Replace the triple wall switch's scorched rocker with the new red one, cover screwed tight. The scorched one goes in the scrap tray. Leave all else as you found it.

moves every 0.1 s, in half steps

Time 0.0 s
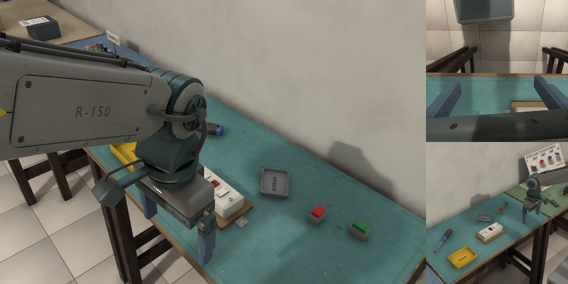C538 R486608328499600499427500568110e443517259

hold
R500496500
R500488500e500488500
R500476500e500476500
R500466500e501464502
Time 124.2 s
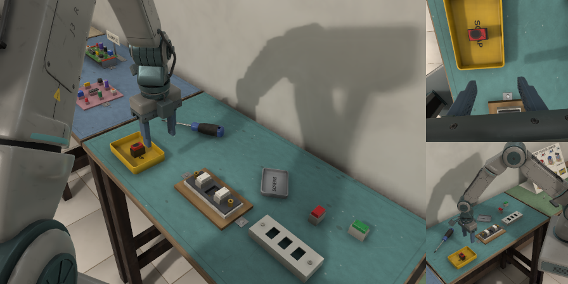C538 R471627413500600501575500567061e462503356

R606500444e561482474
R606500444e561486474
R606500444499498498500e562490472
R606500444
R606500444
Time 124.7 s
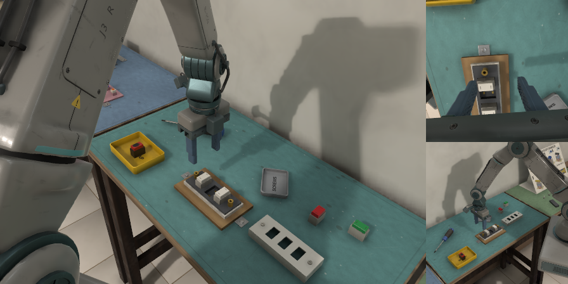C538 R498627398500600500574499567061e479499349

R607500446
R606500444
R606500444
R606500444500498500500
R606500444
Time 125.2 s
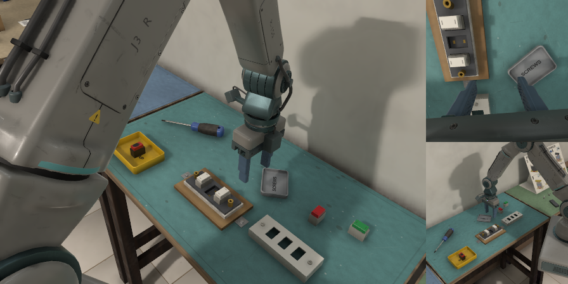C538 R526627384500600501573500568061e494499340

R606500444e562510463
R607498446499500498500e561512461
R606500444
R604502445
R594514450500498500500
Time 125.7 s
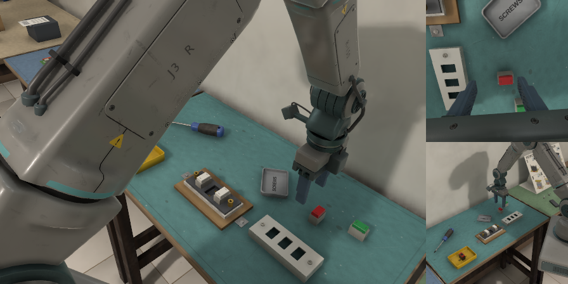C538 R553628370500600500573500568061e509502330

R578524459
R544520477
R516506492
hold
hold
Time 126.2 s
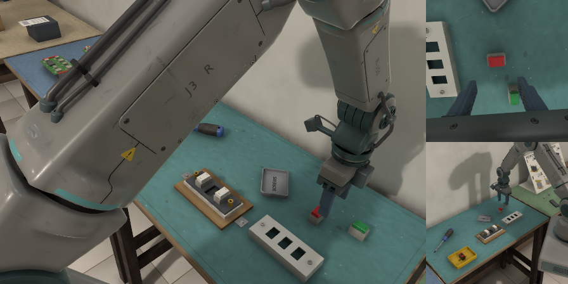C538 R561631366500600501573500569061e516507327

R485532519
R472558533497502499500
R476562528
R492544511
R499528498
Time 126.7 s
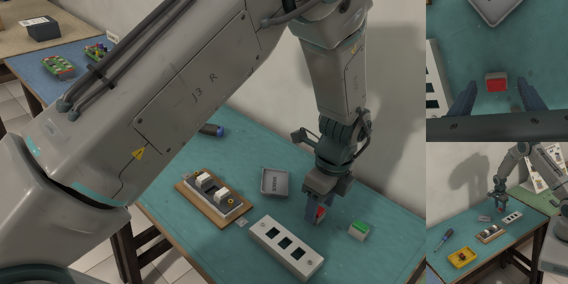C538 R558643370500600499573500568061e517514335

R499520498
R498512501
R500506500
hold
R500500500500500500460
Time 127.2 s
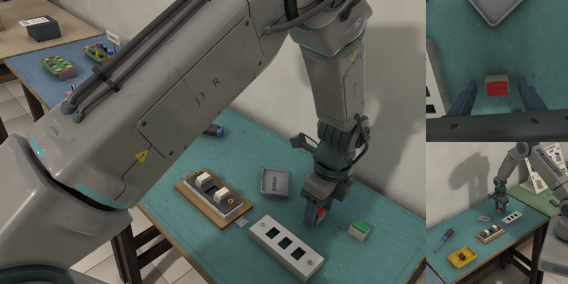C538 R557645370501600499573500568060e518515335

R500500500500500500460
R500500500500500500460
R500500500500500500490
R500500500500500500490
R500500500500500500490
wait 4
R500486500
R498466501
R488438504e480456479
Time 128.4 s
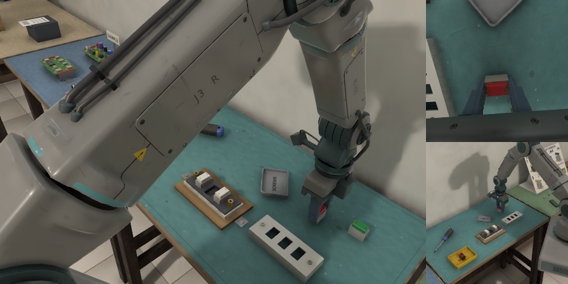C538 R557642370501600499573500568033e517513335

R472420508
R447430515501502502500
R421454521
R400480528
R385494531500502500500
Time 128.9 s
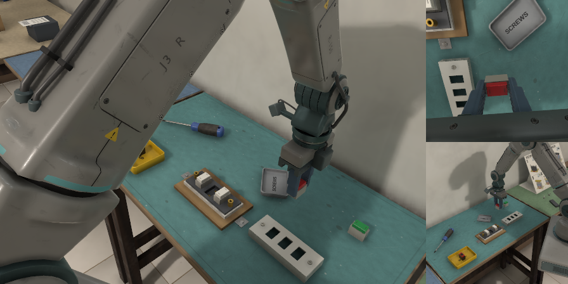C538 R542628374500600500574500567033e505500333

R377500533
R378500535
R380500534
R384504532498502501500e441490525
R401524527
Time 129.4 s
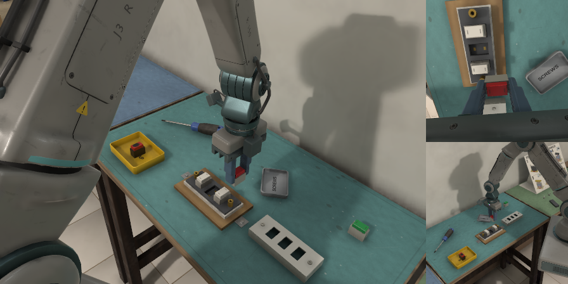C538 R510628383501600499575500566033e487495341

R427542520501502502500
R462536509
R488514502
hold
hold
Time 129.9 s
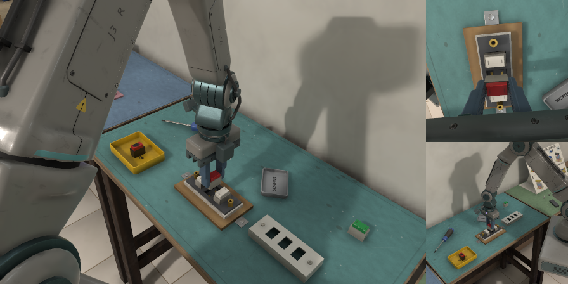C538 R501634385500600500576500566033e483498346

R500512500
R500522500
R500524500
R501518502
R500514500
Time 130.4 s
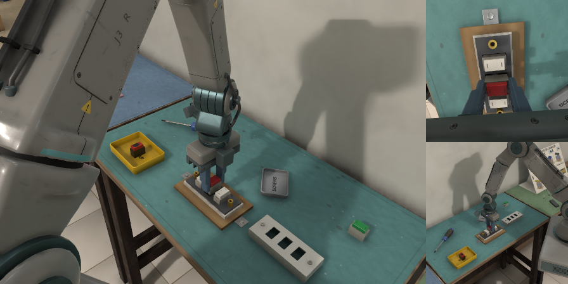C538 R501638386500600500576500566033e484501348

R500514500
R500514500
R500518500
R500528500
R500536500
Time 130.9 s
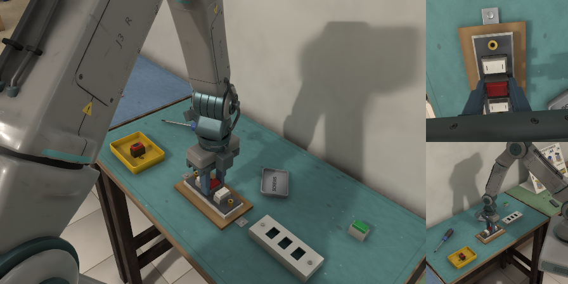C538 R501640385500600500576500566033e485503350

R500534500
hold
hold
R500514500
R500506500
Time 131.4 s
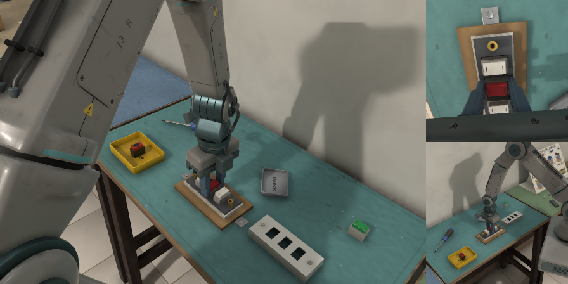C538 R501641386500600500576500566033e485504350

R500500500
R500496500
hold
hold
R500496500500500500518
hold
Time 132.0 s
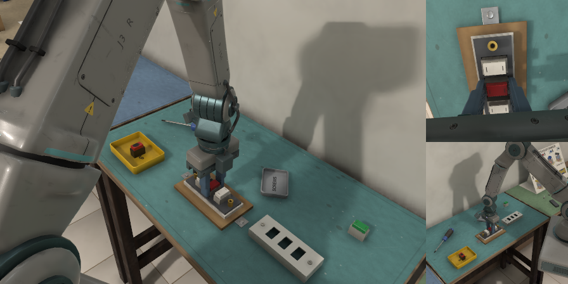C538 R501641386500600500576500566045e485503350

hold
hold
R500486500
R500460500
R507440492500500500519
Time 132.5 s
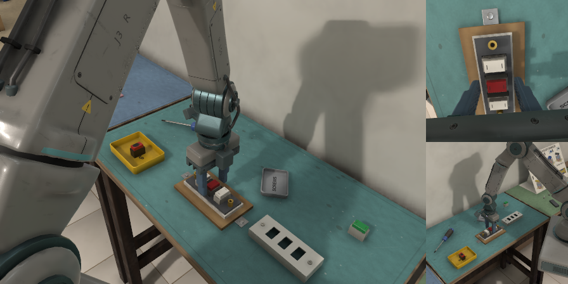C538 R501637386500600500576500566051e484500348

R522436477
R544452459
R565476439
R578494425e552488452
R582500420e556494452
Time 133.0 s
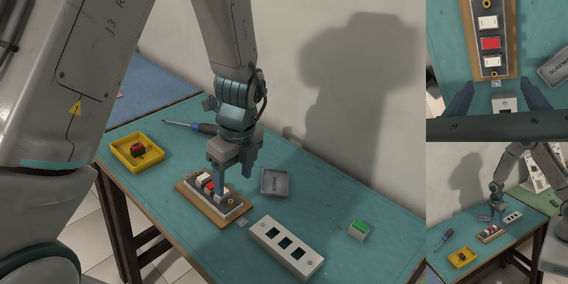C538 R513627374500600500575500566070e489493336

R582500420e553496451
R581500421e550498453
R574510429e549506460
R563526440e548516475
R544528459e538518487
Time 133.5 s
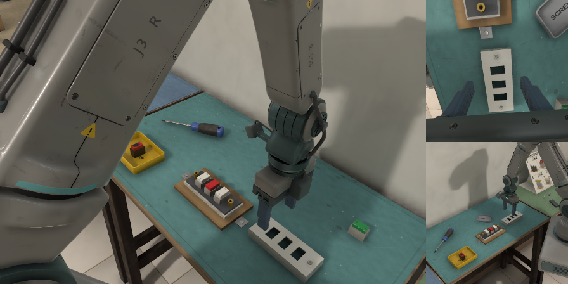C538 R532630355500600500575500566070e503494325

R521516480e518510495
Re503502501
hold
hold
hold
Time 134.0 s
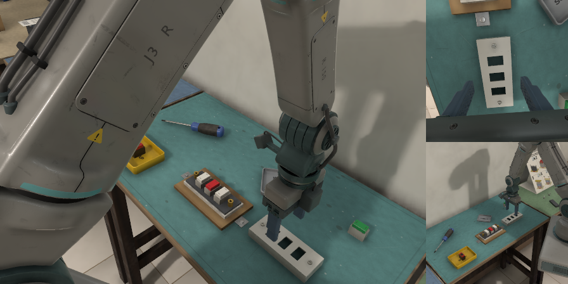C538 R535632352500600500575500566070e505495324

R503534494
R508564489499498498500
R509566491
R504544498500500500497
R500528500
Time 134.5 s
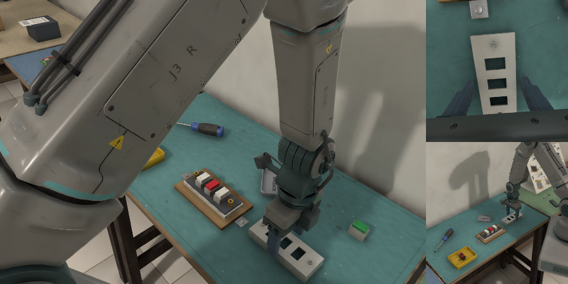C538 R536643351500600500575500566070e511503329

R500520500
R500512500500500500497
R500504500
R500502500500500500497
hold
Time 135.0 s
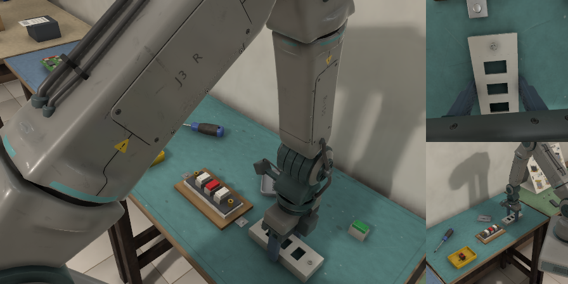C538 R536646351500600500575500566061e512505330

R500500500500500500497
hold
R500498500500500500497
hold
R500498500500500500495
R500490500
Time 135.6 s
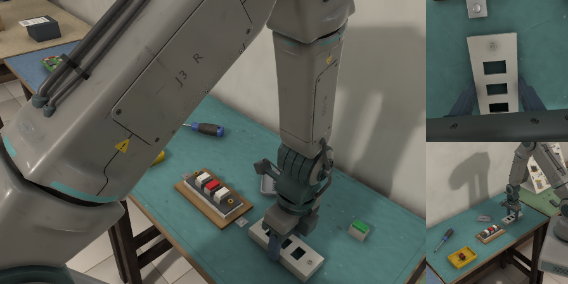C538 R536646351500600500575500566058e512505330

R500476500
R497444504
R490418507e460444467
R475420522e451446476
R461442537e450462495
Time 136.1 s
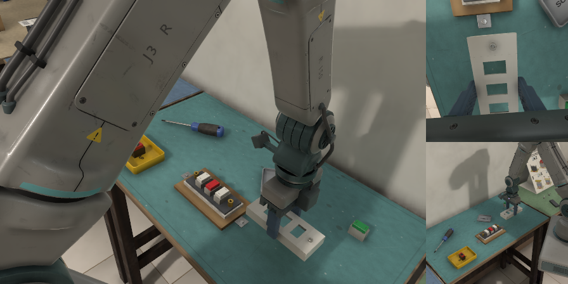C538 R533630354500600500575500566058e504495325

R442468558
R428486570
R420498576
R419500579
R421500578
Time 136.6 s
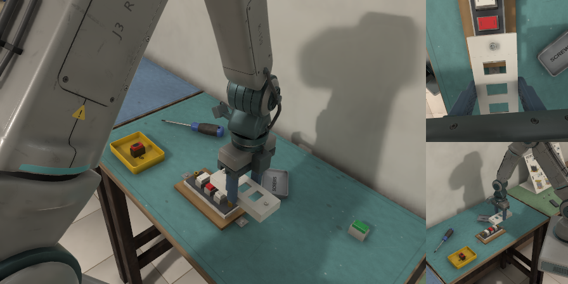C538 R514627372500600499575500566058e491493334

R422504575
R431516566
R444528552
R468522530
hold
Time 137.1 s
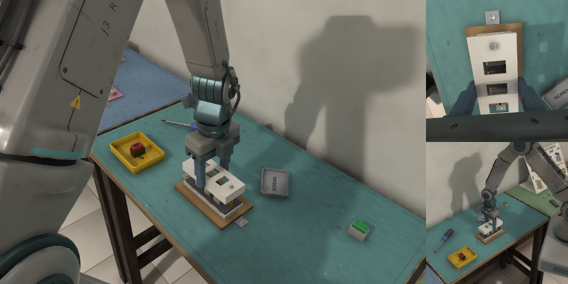C538 R500632385500600499575500566058e481497345

R500500500
hold
R500502500
R502516499503500501500
R504530500e522518511
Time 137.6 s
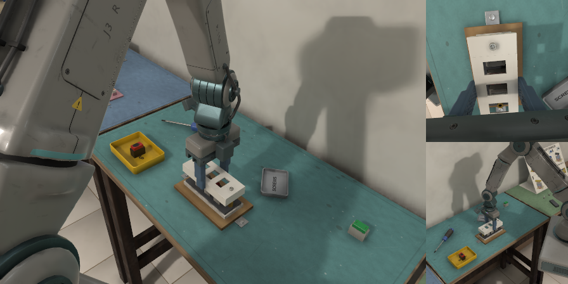C538 R501634385500600500575500566058e482498346

R503534501
R501528502
R499516498
hold
hold
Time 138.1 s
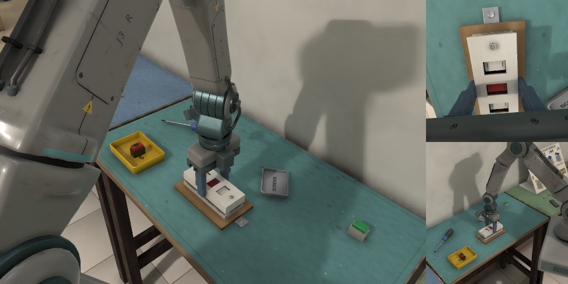C538 R501639385500600501575500566058e485501348

hold
R499500503
R497502504
hold
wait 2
R500498500500500500509
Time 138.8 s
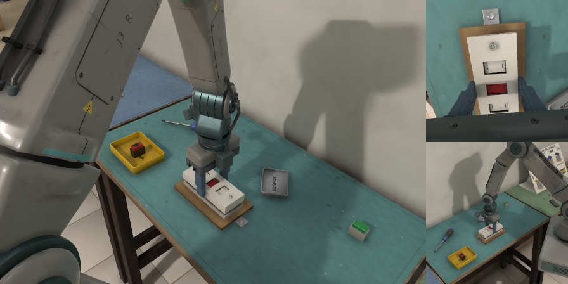C538 R500639386500600500575500566058e485502349

R500500500
hold
R500502500
R500504500
R500504500
R500504500
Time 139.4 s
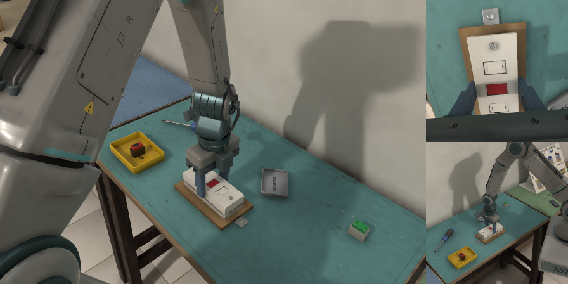C538 R501640386500600500575500566058e485502349

hold
R500504500
R500504500500500500509
R500506500
R500506500
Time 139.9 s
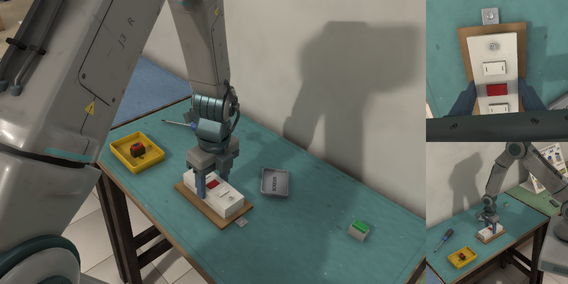C538 R501641386500600500575500566058e485503350

R500506500
hold
hold
R500502500500500500515
hold
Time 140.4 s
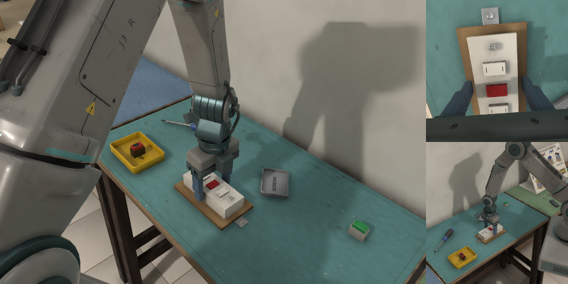C538 R501642386500600500575500566073e485504350

R500502500
hold
R500490500
R500474500
R498448501
R494422506
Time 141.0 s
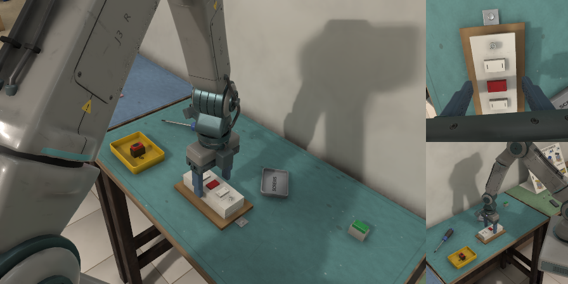C538 R500637386500600500575500566073e484500348

R492426506
R496460505
R499490503
hold
hold
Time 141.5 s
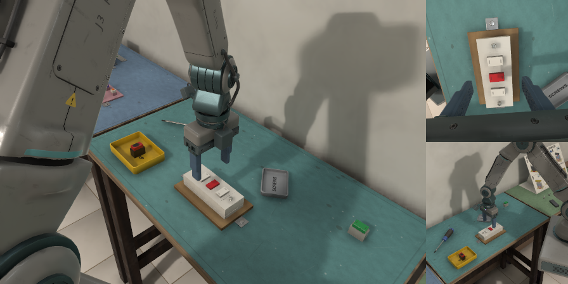C538 R500627387500600500575500566073e480494343

R501494549510486511482
R506490601521472523500e580532494
R511486623525468530500e602550496
R509484624525466530500e598564502
R505482624523466531500
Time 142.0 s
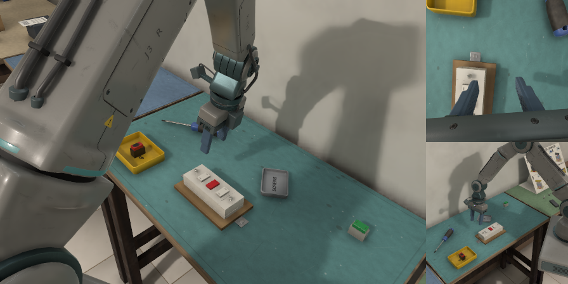C538 R500624410480597514559501580055e497503343

R505484624521466532500
R505488622520466534500
R504496618518468534500
R509512615512478523500
R509524606
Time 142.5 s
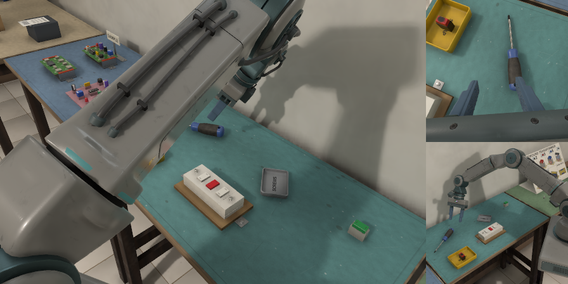C538 R502622441451585518535500594055e510533354

R503520566
R500508525
hold
R502500499
R500506500
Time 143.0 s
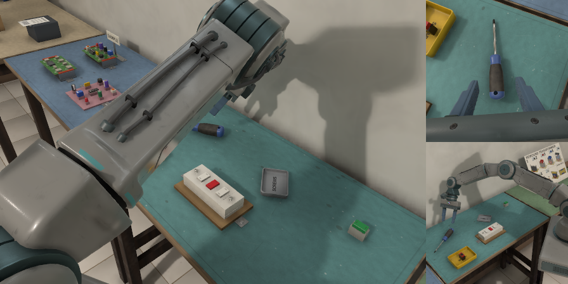C538 R503625449450585518534500594055e507543360

R499530498500502500500
R497556495500504500500
R495570496500506500500
R495570498
R494564501500502500500
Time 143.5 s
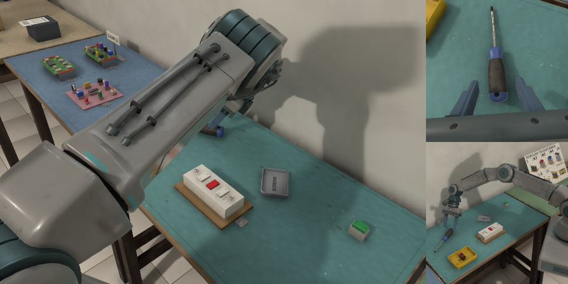C538 R502638449451585520537500593055e508549361

R492558502
R494538501
R497516499
R500504500
hold
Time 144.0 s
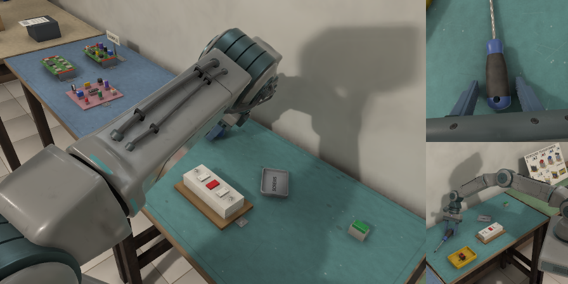C538 R501647449451585520538500593055e508555363

hold
R500500500500500500460
R500500500500500500460
R500500500500500500460
R500498500500500500490
R500498500500500500490
R500500500500500500490
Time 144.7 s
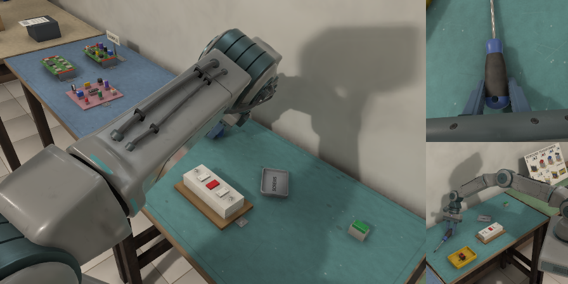C538 R501647449451585520537500593032e508555363

R500500500
hold
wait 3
R500458500491500478500e478446505
R502418499481500456500e442398515
R506394503479496443500e411392524
